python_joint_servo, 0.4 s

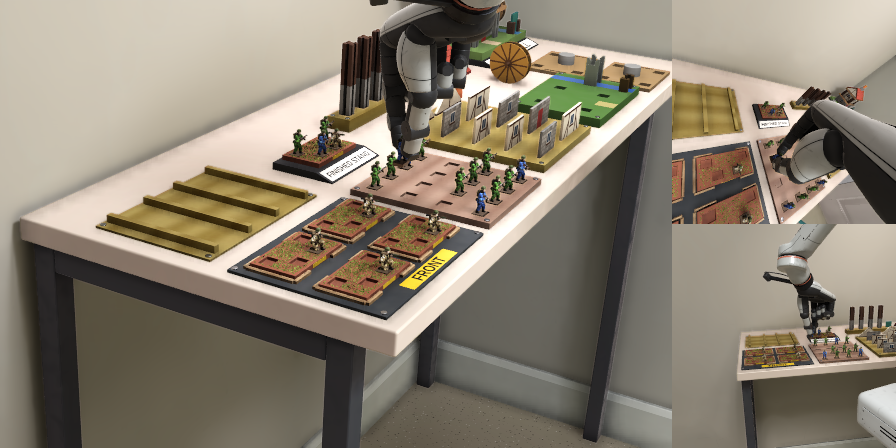R joints -21 17 114 -68 64 96, 593 55 86, 2 -4 -100, 49 -87 5, 0, tips 21 52 177, 23 80 179, 9 62 98, -14 58 87, -30 57 78. Torso joints 464. Camera 427 1264 501, 18 -90 -40, -98 -22 5
arm.servo_j([-0.369, 0.294, 1.993, -1.189, 1.124, 1.684])
arm.gripper.move(0.000)
arm.move_thumb(0.021, 0.052, 0.177)
arm.move_index(0.023, 0.080, 0.179)
arm.move_middle(0.009, 0.062, 0.098)
arm.move_ring(-0.014, 0.058, 0.087)
arm.move_little(-0.030, 0.057, 0.078)
torso.move(0.464)

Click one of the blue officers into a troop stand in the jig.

arm.servo_j([-0.505, 0.460, 1.745, -1.163, 1.306, 1.647])
arm.move_thumb(0.022, 0.056, 0.176)
arm.move_index(0.024, 0.076, 0.177)
arm.move_ring(-0.015, 0.058, 0.087)
